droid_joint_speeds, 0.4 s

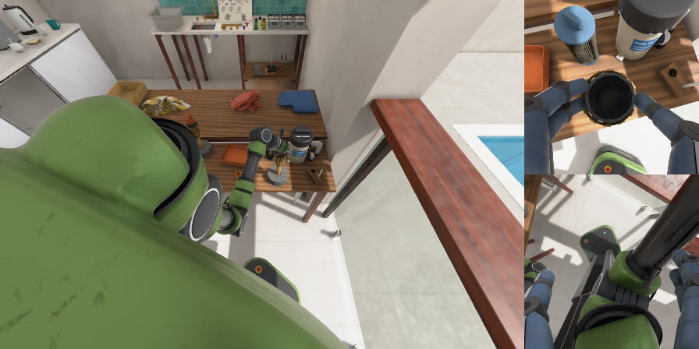R joints 52 98 131 -36 106 37, 204 -263 1593, 7 -2 -100, -32 -95 0, 126, tips 0 -75 146, 12 74 147, -12 74 147. L joints 22 9 104 41 -85 83, 614 351 1017, 49 18 -85, 34 -94 0, 51, tips 0 34 145, 12 -34 146, -12 -34 147. Torso joints 730. Base. Head 40 57. Camera 88 44 1722, 42 35 -84, 64 -77 0

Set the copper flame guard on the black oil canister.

[0.00, 0.00, 0.00, 0.00, 0.00, 0.00, 0.00, 0.000, 0.000, 0.000, 0.000, 0.000, 0.000, 0.000, 0.000, 0.000, 0.13, -0.04, 0.34, 0.03, -0.31, 0.27, 0.45, 0.000, 0.020, 0.000, 0.000, -0.017, 0.000, 0.000, -0.018, 0.000, 0.000, 0.000, 0.000, 0.000, 0.00, 0.00]
